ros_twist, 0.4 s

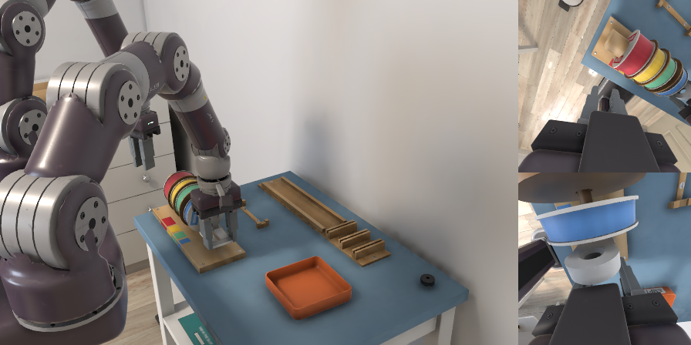R 399 133 60, 0 0 -100, 100 0 0, 47. L 318 358 178, 1 0 -100, 36 -93 0, 23. Base. Camera 30 -762 681, 42 80 -44, 87 -49 -5

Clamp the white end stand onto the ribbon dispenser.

right_twist: {linear: {x: 0.001, y: 0.005, z: -0.022}, angular: {x: -0.02, y: -0.01, z: 0.00}}
right_gripper: {position: 0.037}
left_twist: {linear: {x: 0.000, y: 0.000, z: 0.000}, angular: {x: 0.00, y: 0.00, z: 0.00}}
left_gripper: {position: 0.023}
cmd_vel: {linear: {x: 0.000, y: 0.000}, angular: {z: 0.000}}
